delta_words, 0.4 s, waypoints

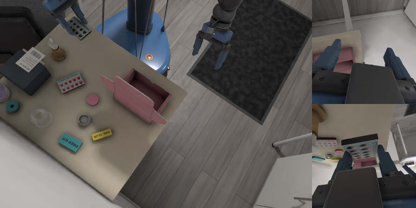R -202 783 550, 47 79 -40, 64 0 77, 55. L 277 766 438, -8 87 -48, 68 -30 -67, 94. Base. Camera 898, 11 94 31, 99 -12 0

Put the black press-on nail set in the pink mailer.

R right 0 tipaway 0 close 2 L right 0 B505514499
